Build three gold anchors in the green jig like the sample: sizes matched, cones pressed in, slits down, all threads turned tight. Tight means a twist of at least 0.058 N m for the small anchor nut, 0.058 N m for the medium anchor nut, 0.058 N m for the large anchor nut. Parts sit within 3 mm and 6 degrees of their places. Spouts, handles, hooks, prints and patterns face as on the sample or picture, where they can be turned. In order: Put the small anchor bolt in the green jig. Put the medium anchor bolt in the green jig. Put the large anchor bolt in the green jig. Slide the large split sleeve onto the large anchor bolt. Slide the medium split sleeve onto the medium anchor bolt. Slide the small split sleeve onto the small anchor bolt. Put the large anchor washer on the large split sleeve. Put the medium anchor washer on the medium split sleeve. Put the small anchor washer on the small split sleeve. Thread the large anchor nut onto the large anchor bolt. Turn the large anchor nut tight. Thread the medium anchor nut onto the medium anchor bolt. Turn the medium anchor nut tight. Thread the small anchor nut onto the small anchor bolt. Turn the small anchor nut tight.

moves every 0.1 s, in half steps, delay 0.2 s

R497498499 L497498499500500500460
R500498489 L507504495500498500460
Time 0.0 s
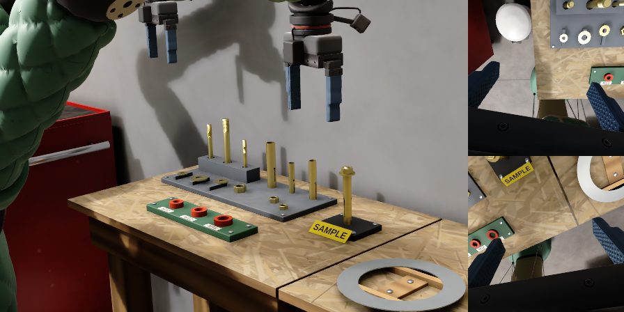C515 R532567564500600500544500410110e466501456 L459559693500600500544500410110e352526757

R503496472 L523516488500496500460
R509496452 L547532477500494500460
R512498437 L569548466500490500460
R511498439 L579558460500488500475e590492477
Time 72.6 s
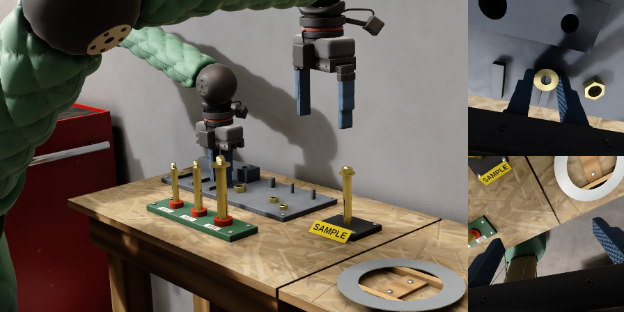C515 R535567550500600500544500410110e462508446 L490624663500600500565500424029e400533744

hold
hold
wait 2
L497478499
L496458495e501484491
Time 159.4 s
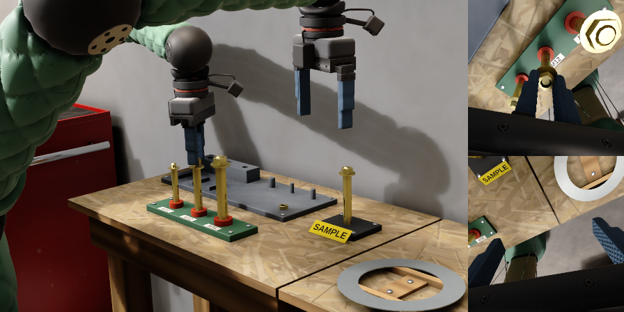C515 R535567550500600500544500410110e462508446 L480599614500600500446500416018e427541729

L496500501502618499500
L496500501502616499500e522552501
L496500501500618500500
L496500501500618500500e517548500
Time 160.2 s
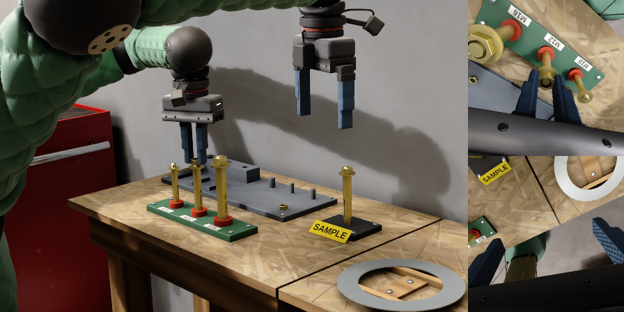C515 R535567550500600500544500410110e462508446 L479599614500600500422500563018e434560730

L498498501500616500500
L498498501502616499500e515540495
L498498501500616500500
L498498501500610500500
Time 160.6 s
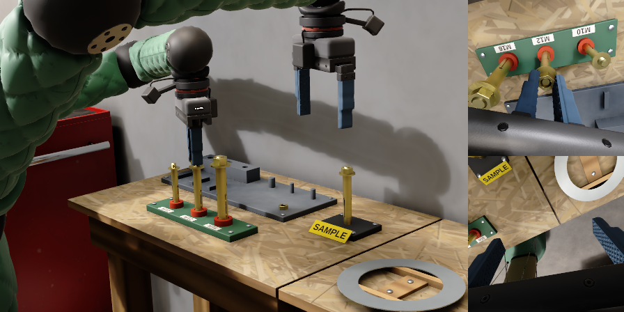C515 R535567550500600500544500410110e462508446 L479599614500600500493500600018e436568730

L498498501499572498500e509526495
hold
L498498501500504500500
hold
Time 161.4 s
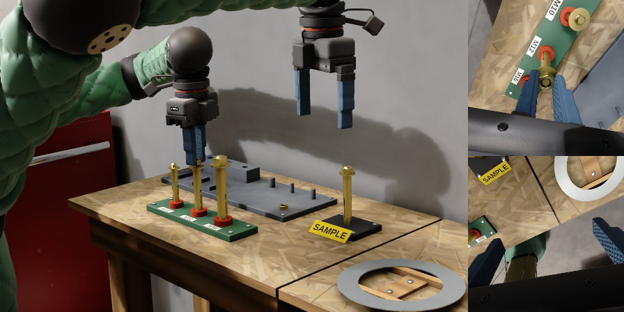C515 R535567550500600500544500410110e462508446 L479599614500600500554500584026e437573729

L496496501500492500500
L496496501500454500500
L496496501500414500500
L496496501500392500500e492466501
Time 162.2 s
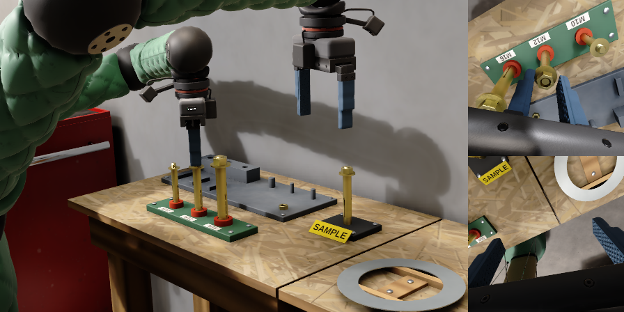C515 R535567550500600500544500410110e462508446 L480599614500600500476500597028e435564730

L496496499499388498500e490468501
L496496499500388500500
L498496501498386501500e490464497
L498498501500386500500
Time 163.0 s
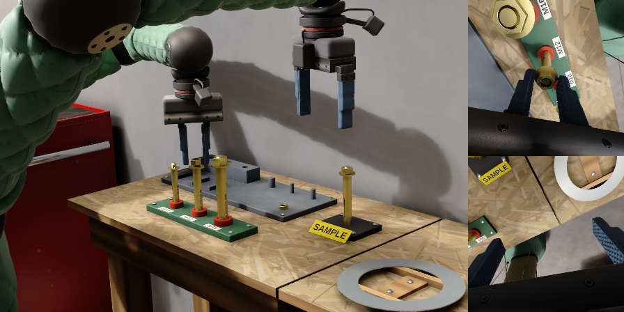C515 R535567550500600500544500410110e462508446 L480599614500600500404500472028e429547729

L496496501500388500500
L496496501498386501500e486456490
L496498501498388501500
L498496501499386498500e487456486
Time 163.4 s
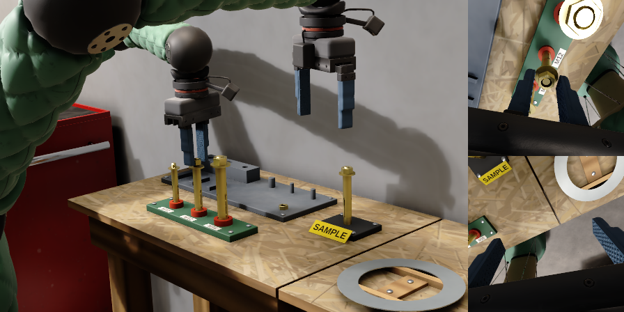C515 R535567550500600500544500410110e462508446 L480599614500600501453500412028e426538728

L498498501499388498500
L496498501500390500500e486452479
L496498501500390500500
L497494499500386500500
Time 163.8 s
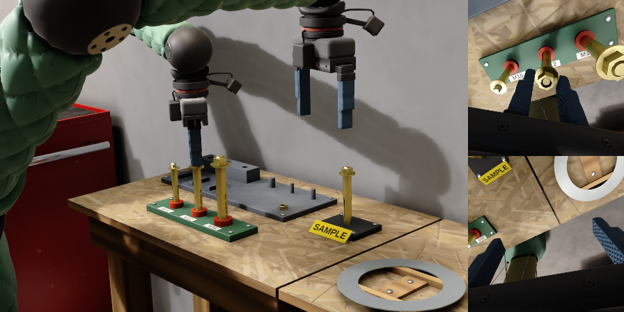C515 R535567550500600500544500410110e462508446 L480599614500600500532500405028e422527725

L497496499499386498500e485452476
L498496501499390498500e482446472
L496498501500394500500
L496496501498432501500
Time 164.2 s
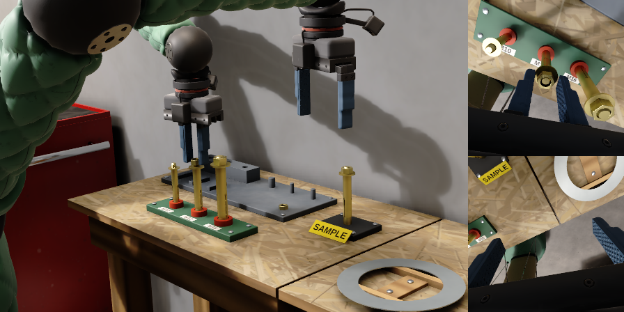C515 R535567550500600500544500410110e462508446 L480599614500600500590500457028e417515720

L498498501500474500500
hold
L496498501500500500472
hold
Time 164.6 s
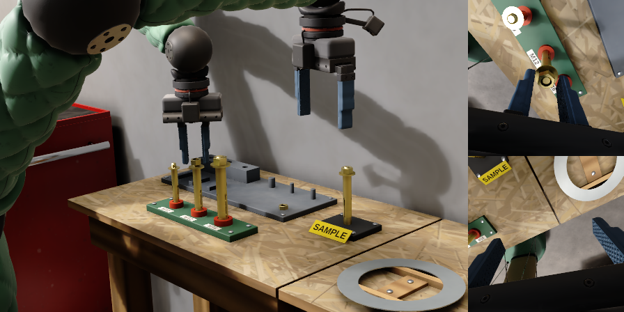C515 R535567550500600500544500410110e462508446 L480599614500600500600500496028e415511718

hold
hold
L498498501500504500500
L498498501500524500500e512516504
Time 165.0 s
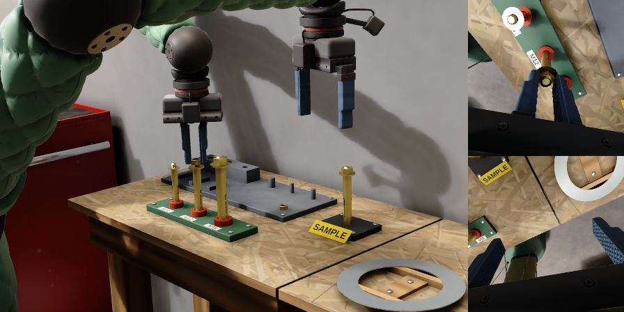C515 R535567550500600500544500410110e462508446 L480599614500600500600500496018e415511718

L496500501499550498500
L496500501499580498500
L498500501500604500500e531562523
L498500501500614500500
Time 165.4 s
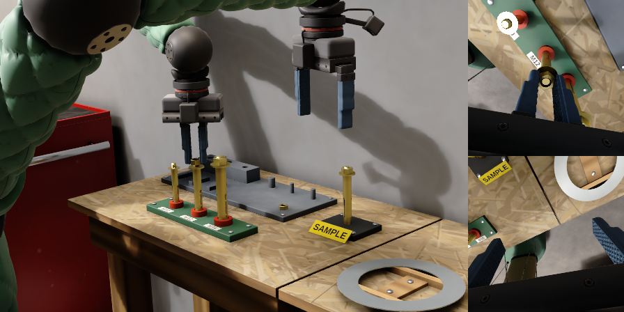C515 R535567550500600500544500410110e462508446 L480599614501600500596500472018e417516721

L496500501500618500500e531564521
L496500501500618500500
L496500501500618500500
L496500501500616500500e529562511
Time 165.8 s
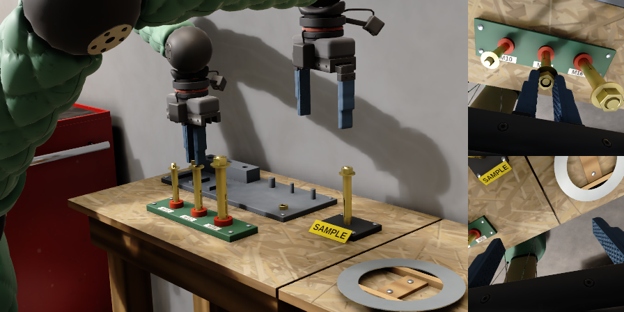C515 R535567550500600500544500410110e462508446 L480599614501600500546500411018e422528726

L496500501500616500500
L496500501502618499500e526556508
L496500501502616499500
L496500501502616499500e525556504
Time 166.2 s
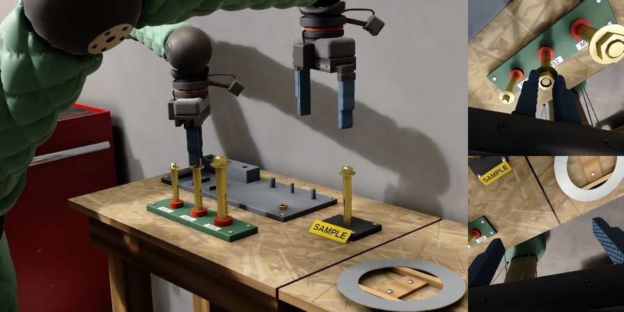C515 R535567550500600500544500410110e462508446 L480599614500600500465500406018e426539729

L496500501500616500500
L496500501500616500500e522552501
L496500501502618499500
L496500501502618499500e521550499
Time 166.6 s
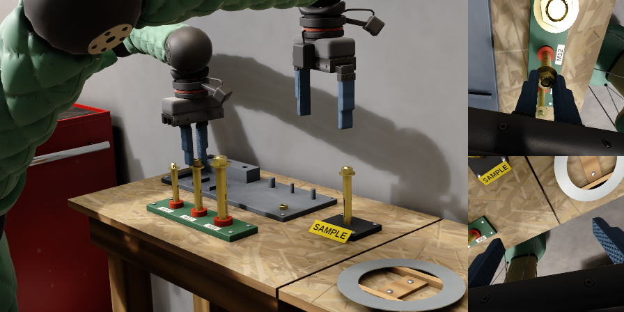C515 R535567550500600500544500410110e462508446 L480599614500600500407500463018e430549730

L498500501500616500500
L498500501500618500500e518548498
L496500501502616499500
L496500501502618499500
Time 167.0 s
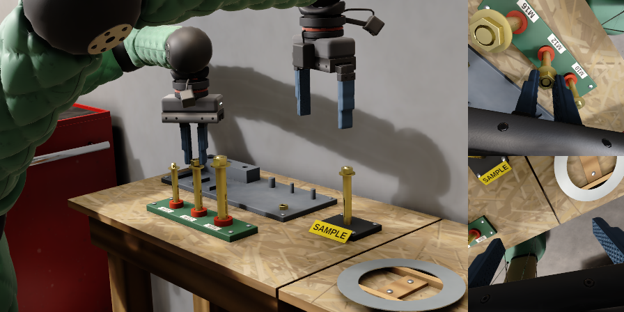C515 R535567550500600500544500410110e462508446 L480600614500600500410500544018e433558730

L498500501500618500500e517544494
L498500501500618500500
L496500501500618500500
L498500501500616500500e515546495
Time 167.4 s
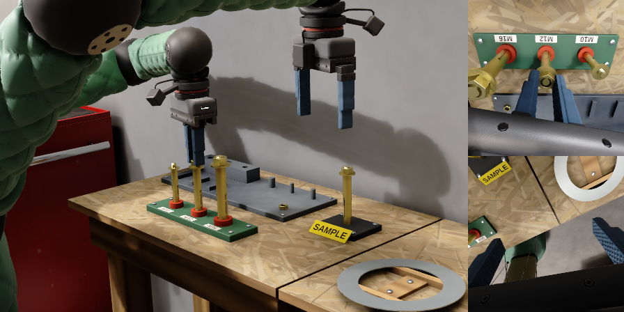C515 R535567550500600500544500410110e462508446 L480600614500600500473500596018e435566730

L498498501500608500500
L496498501500570500500
hold
L498498501500504500500
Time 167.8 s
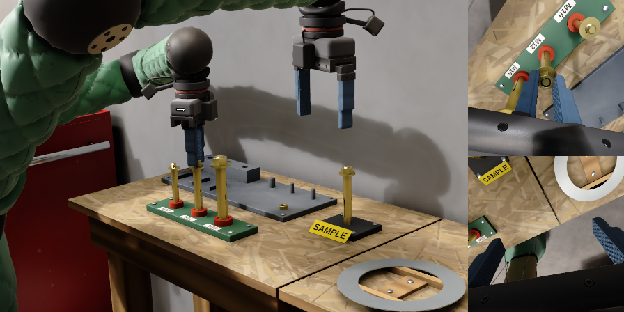C515 R535567550500600500544500410110e462508446 L480600614500600500549500587018e437573729

hold
hold
L498498501500500500510
hold
hold
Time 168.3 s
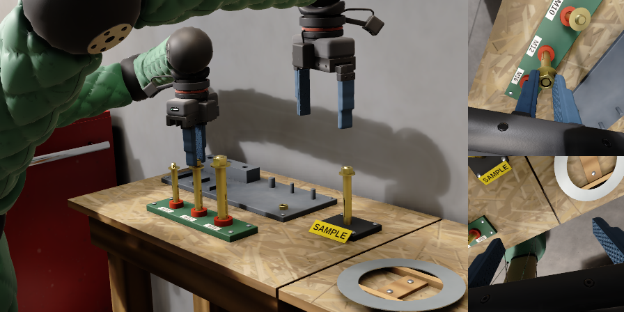C515 R535567550500600500544500410110e462508446 L480600614500600500553500585018e438573729

hold
L496498501500492500500
L496496501499456498500
L496496501499416498500e492476503
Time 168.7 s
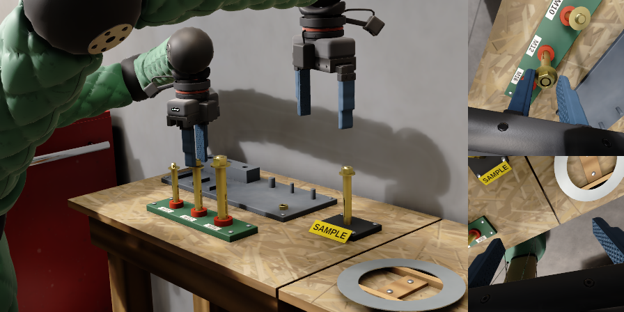C515 R535567550500600500544500410110e462508446 L480600614500600500552500586028e438573729

L496496501500392500500
L496496501500388500500
L496496499500386500500e492466501
L498496501500390500500
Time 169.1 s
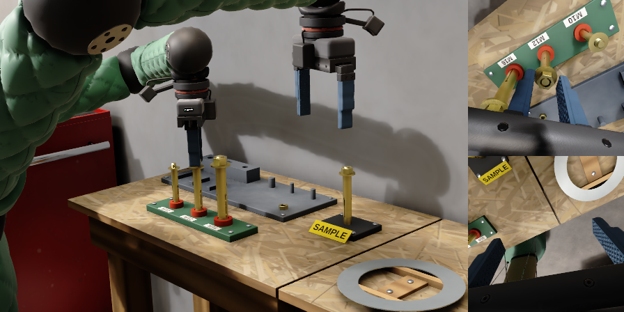C515 R535567550500600500544500410110e462508446 L480600614500600500485500599028e436567730

L498496501500390500500
L496498501500388500500e491468499
L496498501500388500500
L496496501499388498500e489462498
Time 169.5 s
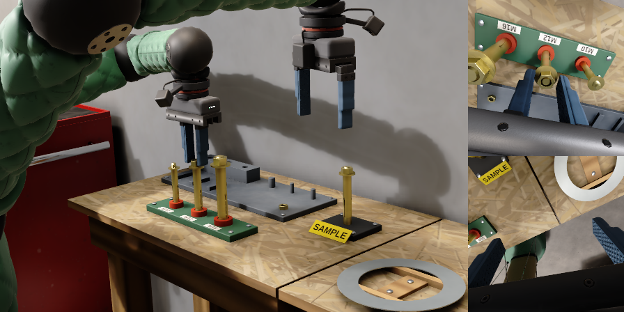C515 R535567550500600500544500410110e462508446 L480600614500600500419500558028e433559730

L498496501499386498500
L497496499500388500500e490464497
L498498501498386501500
L498498501500386500500e489460493
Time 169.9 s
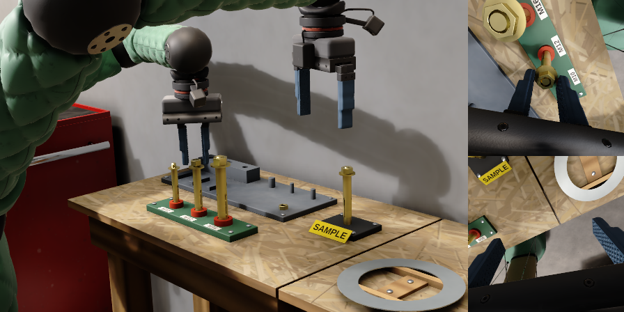C515 R535567550500600500544500410110e462508446 L479600614500600500402500482028e430550730

L496498501500390500500
L496494499499390498500e489458491
L496496501499386498500
L496496501500388500500e487456488
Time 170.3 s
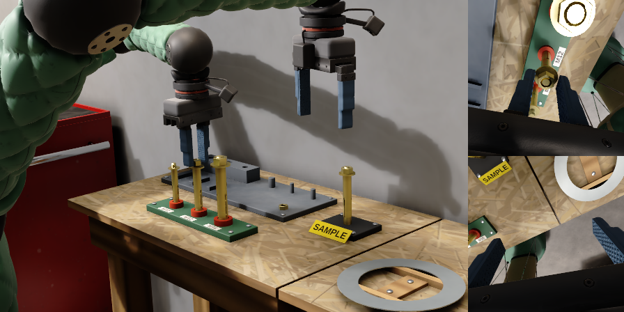C515 R535567550500600500544500410110e462508446 L479600614500600500445500416028e427541729

L498498501498386501500
L498498501497388499500e486456484
L496498501500386500500
L496496501500388500500e486452479
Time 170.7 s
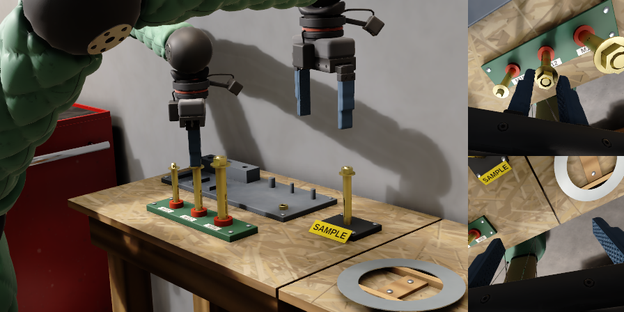C515 R535567550500600500544500410110e462508446 L480600614500600500522500403028e423531726

L498496501500388500500
L498496501499388498500e483450476
L496498501499388498500
L496496501499396498500e484452472
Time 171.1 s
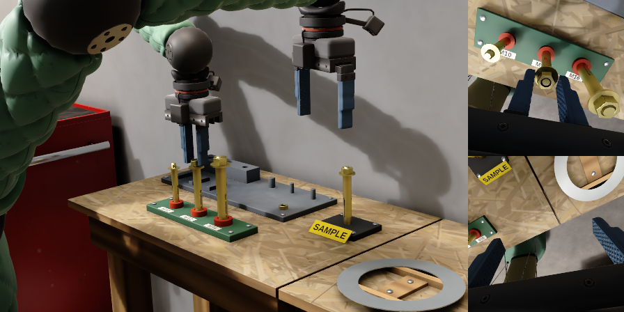C515 R535567550500600500544500410110e462508446 L480600614500600500586500448028e419519722

L496496501500434500500
L498496501500474500500
hold
L499498503500500500472
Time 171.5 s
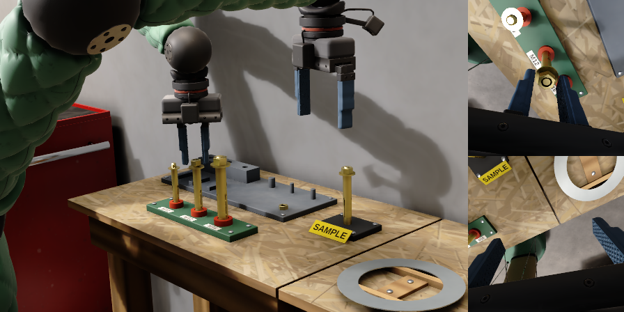C515 R535567550500600500544500410110e462508446 L479599614500600500600500496028e415512718

L496498501
hold
hold
L497498499498504501500
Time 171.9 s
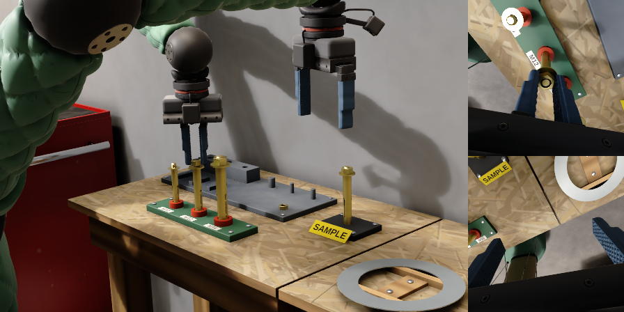C515 R535567550500600500544500410110e462508446 L480600614500600501600500496018e415512718

L497498499498524501500
L496500499500550500500
L496500499500582500500e526548519
L496500499500604500500
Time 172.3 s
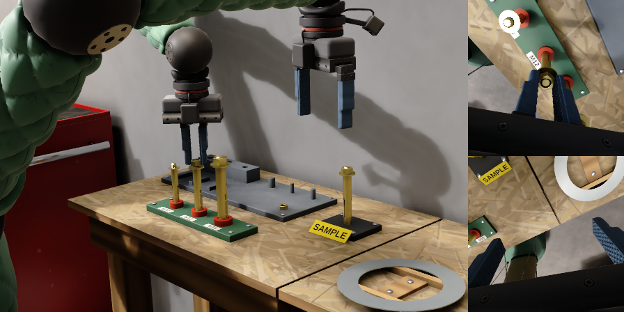C515 R535567550500600500544500410110e462508446 L480600614500600501598500479018e417515720

L496500499500614500500e532566525
L496500499500620500500
L496500499501620502500e532566519
L496500499501620502500
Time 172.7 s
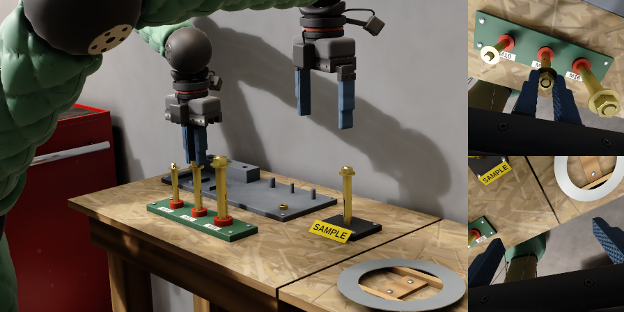C515 R535567550500600500544500410110e462508446 L480600614501600500556500417018e421526725

L496500499501618502500e528562514
L496500501501618502500
L496500501501618502500e525558510
L496500501500620500500
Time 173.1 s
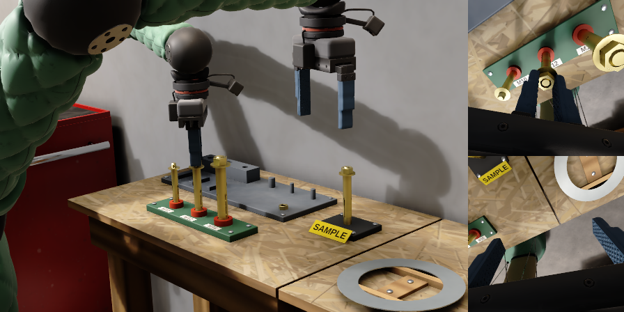C515 R535567550500600500544500410110e462508446 L480600614501600500476500403018e425537728

L496500501500618500500e522556507
L496500501501618502500
L496500501500616500500e520552504
L496500501500616500500
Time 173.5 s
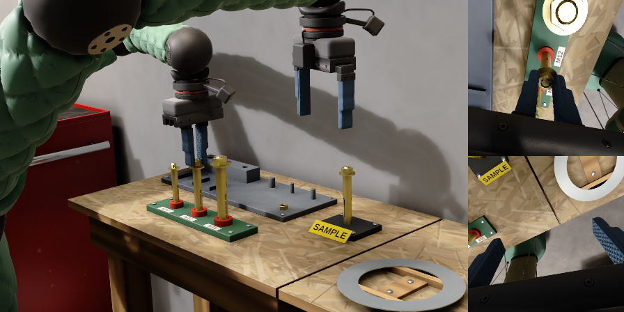C515 R535567550500600500544500410110e462508446 L480600614500600500411500454018e429547730

L496500501500618500500
L497500503500616500500e519552500
L497500503500616500500
L497500503502618499500e516546499
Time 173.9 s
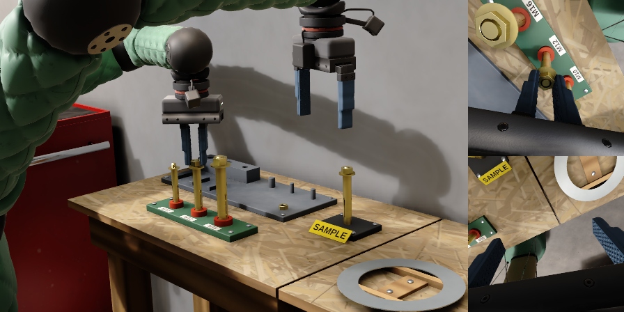C515 R535567550500600500544500410110e462508446 L479600614500600500406500535018e432557730

L499500503502618499500
L498500501500616500500e516544497
L498500501500616500500
L498500501500618500500
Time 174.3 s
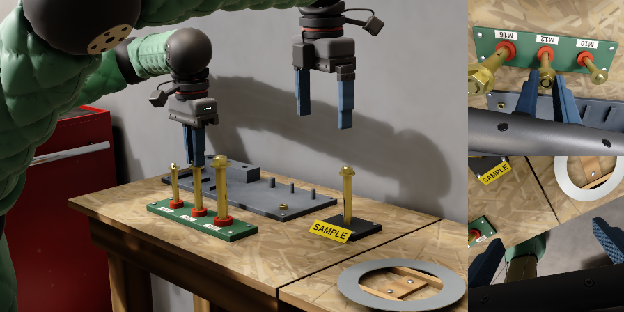C515 R535567550500600500544500410110e462508446 L479600614500600500462500593018e435565730

L498500501500618500500e513542495
L498498501500610500500
L498498501500570500500
hold
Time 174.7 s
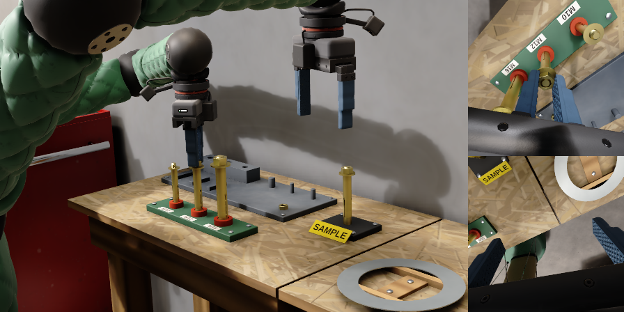C515 R535567550500600500544500410110e462508446 L479600614500600500543500590018e437572729

L498498501500504500500
hold
L498498501500500500510
hold
hold
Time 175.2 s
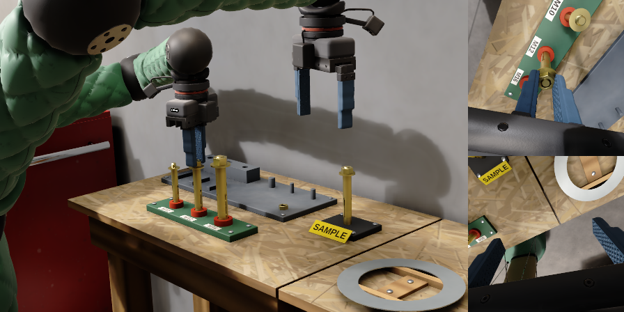C515 R535567550500600500544500410110e462508446 L479600614500600500553500585018e438573729

hold
L496498501499492498500
L496496501499456498500
L496496501500416500500e494476502
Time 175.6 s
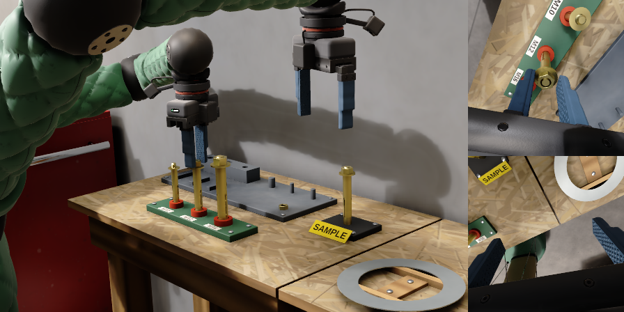C515 R535567550500600500544500410110e462508446 L480600614500600500552500586028e437573729

L498496501500392500500
L498496501500388500500
L496498501500386500500e492470501
L496496501499388498500
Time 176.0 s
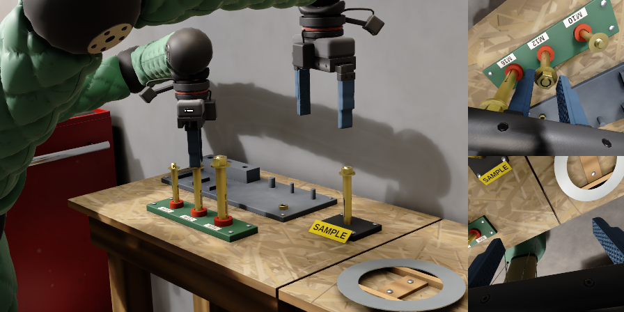C515 R535567550500600500544500410110e462508446 L480600614500600500485500599028e436567730

L496496501499390498500
L496496501498388501500e491470499
L498498501498386501500
L497496499500388500500e491466499
